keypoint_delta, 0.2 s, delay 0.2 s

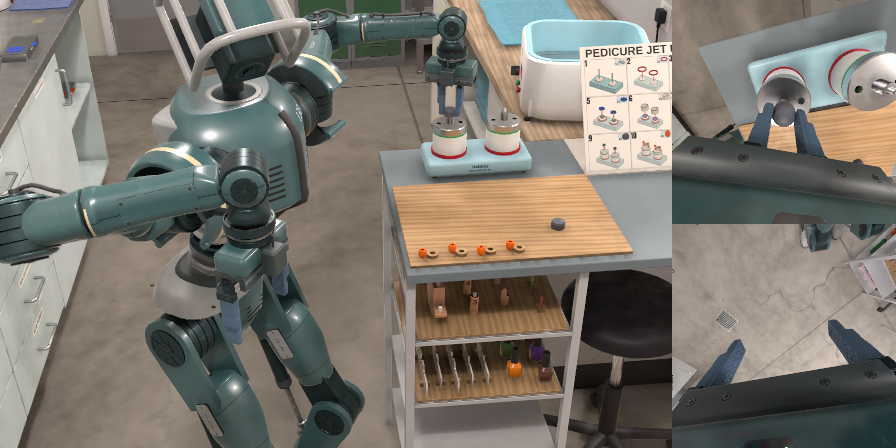R -137 749 979, 0 100 0, 46 0 89, 110. L 234 886 1904, 0 100 0, 93 0 -37, 28. Base. Camera 1040, -2 53 85, 100 4 0

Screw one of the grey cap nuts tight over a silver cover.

R500500500 L500500500469500481532500519 B500500500
